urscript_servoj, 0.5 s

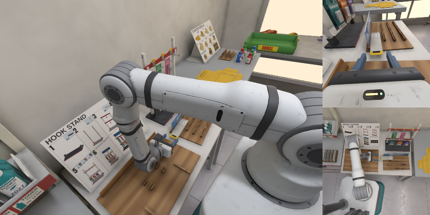R joints -21 79 106 -82 68 5, 475 -57 762, 18 -91 -37, -98 -19 1, 60. Torso joints 607. Base. Camera 125 319 1415, 56 -53 -64, -73 -68 -8
servoj([-0.3722, 1.3788, 1.8559, -1.4270, 1.1793, 0.0858])
rq_move(115)
set_torso([0.607])
set_base([0.000, 0.000, 0.0000])

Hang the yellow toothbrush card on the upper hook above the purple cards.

servoj([-0.3538, 1.3908, 1.8499, -1.4514, 1.1792, 0.0976])
